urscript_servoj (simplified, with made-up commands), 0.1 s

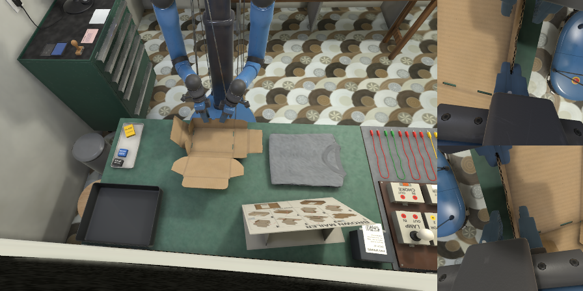R joints -26 -3 123 4 -102 -63, 414 -35 69, 26 20 -95, 97 -1 26, 26. L joints -17 -5 123 16 -99 -70, 417 51 63, 21 -35 -91, -97 -1 -23, 3. Torso joints 653. Base. Camera 1070 141 1088, -44 -9 -90, -8 100 -6
right: servoj([-0.4532, -0.0581, 2.1540, 0.0711, -1.7717, -1.1060])
right: rq_move(184)
left: servoj([-0.2950, -0.0899, 2.1406, 0.2751, -1.7234, -1.2241])
left: rq_move(248)
set_torso([0.653])
set_base([0.000, 0.000, 0.0000])

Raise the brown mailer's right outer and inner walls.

right: servoj([-0.4515, -0.0598, 2.1331, 0.0733, -1.7486, -1.1072])
left: servoj([-0.2968, -0.0832, 2.1208, 0.2755, -1.7271, -1.2240])
left: rq_move(255)
